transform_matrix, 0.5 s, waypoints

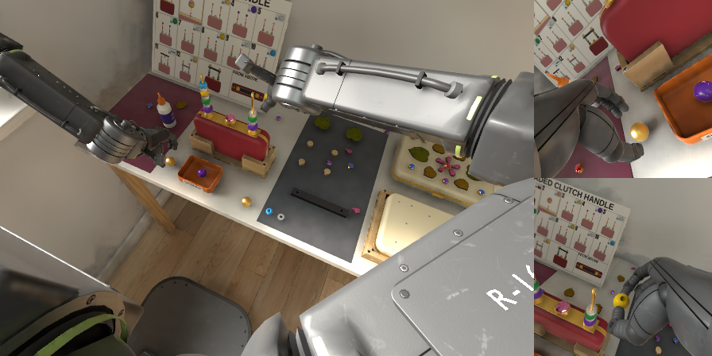R 525 -71 251, 0 42 -91, 100 -1 0, 7, tips 15 25 90, 16 51 92, 6 38 53, -8 36 47, -18 35 43. L 425 166 41, -1 0 -100, -99 -17 1, 45, tips 13 -11 104, 20 -68 105, 6 -68 105, -8 -34 55, -18 -33 50. Base. Camera 149 -220 644, 47 17 -87, 41 -91 4
right matrix: 0.007 1.000 0.002 0.525 0.907 -0.007 0.421 -0.071 0.421 -0.001 -0.907 0.251; gripper: 0.007; thumb: 0.015 0.025 0.090; index: 0.016 0.051 0.092; middle: 0.006 0.038 0.053; ring: -0.008 0.036 0.047; little: -0.018 0.035 0.043
left matrix: 0.169 -0.986 -0.008 0.425 -0.986 -0.169 -0.002 0.166 0.000 0.008 -1.000 0.041; gripper: 0.045; thumb: 0.013 -0.011 0.104; index: 0.020 -0.068 0.105; middle: 0.006 -0.068 0.105; ring: -0.008 -0.034 0.055; little: -0.018 -0.033 0.050
base: 0.000 0.000 0.000

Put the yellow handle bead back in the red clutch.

right matrix: 0.008 1.000 0.001 0.531 0.910 -0.008 0.415 -0.051 0.415 -0.002 -0.910 0.261; gripper: 0.000; thumb: 0.015 0.028 0.088; index: 0.017 0.043 0.088; middle: 0.006 0.038 0.052; ring: -0.009 0.035 0.047; little: -0.018 0.034 0.043
left matrix: 0.169 -0.986 -0.008 0.425 -0.986 -0.169 -0.002 0.166 0.001 0.008 -1.000 0.042; gripper: 0.046; thumb: 0.013 -0.010 0.104; index: 0.020 -0.069 0.105; middle: 0.005 -0.069 0.105
